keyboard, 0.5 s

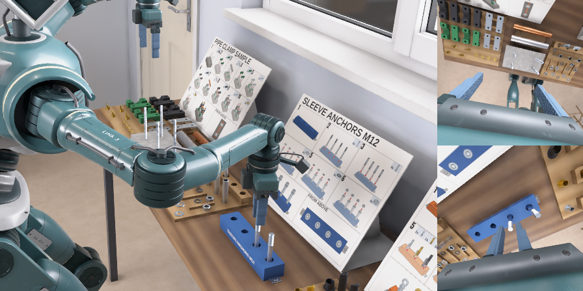R 114 676 1085, -1 100 0, 14 0 -99, 24. L -188 459 1645, 0 100 0, 40 0 -92, 110. Base. Camera 1547, 1 42 91, 100 -4 0

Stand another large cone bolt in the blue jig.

R> a13 r27 w77
